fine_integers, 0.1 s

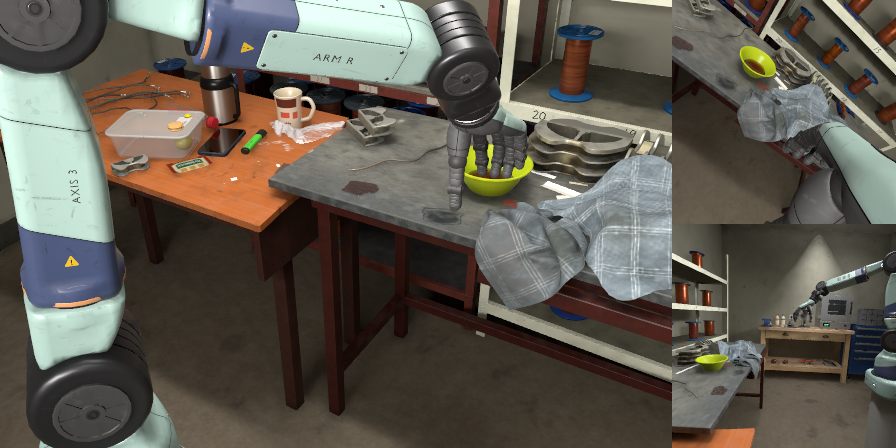R 467 -226 1052, 0 0 -100, 100 0 0, 86, tips 15 -1 125, 21 99 126, 4 100 125, -13 100 122, -28 99 105. Camera -257 -509 1471, 70 48 -53, 55 -84 -4
46656,-22582,105205,-22199,-22214,13,8554,1497,-100,12531,2105,9869,12620,396,10038,12541,-1252,9954,12175,-2816,9932,10476

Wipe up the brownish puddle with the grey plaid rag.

51638,-22168,104105,-22220,-22209,-1,6825,1597,1899,12531,2105,8669,12720,396,9338,12541,-1250,9494,12176,-2819,9600,10693
